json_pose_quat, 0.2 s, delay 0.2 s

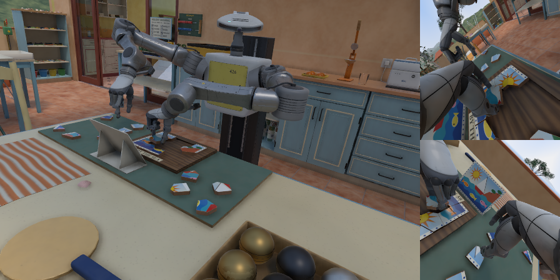R 593 -180 116, 0 0 -100, 95 31 0, 38, tips 12 13 134, 16 88 136, 7 47 80, -11 43 71. L 572 -7 56, -3 -18 -98, 10 98 -18, 29, tips 13 -17 134, 17 -75 135, 7 -48 68, -11 -47 60. Base. Camera 1250 690 444, -77 -52 -37, -58 81 8
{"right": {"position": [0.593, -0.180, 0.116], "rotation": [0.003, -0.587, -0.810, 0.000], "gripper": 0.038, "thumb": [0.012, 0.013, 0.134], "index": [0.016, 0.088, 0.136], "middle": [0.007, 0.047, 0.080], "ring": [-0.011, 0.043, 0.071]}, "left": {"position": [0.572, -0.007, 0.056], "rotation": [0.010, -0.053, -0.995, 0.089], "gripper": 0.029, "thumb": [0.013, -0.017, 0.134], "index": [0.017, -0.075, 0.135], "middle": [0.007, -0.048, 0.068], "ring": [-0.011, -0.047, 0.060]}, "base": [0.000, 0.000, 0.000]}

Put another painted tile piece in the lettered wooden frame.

{"right": {"index": [0.016, 0.089, 0.136]}, "left": {"position": [0.572, -0.007, 0.051], "rotation": [-0.001, -0.049, -0.995, 0.090], "gripper": 0.014, "thumb": [0.014, -0.026, 0.133], "index": [0.017, -0.068, 0.134]}}
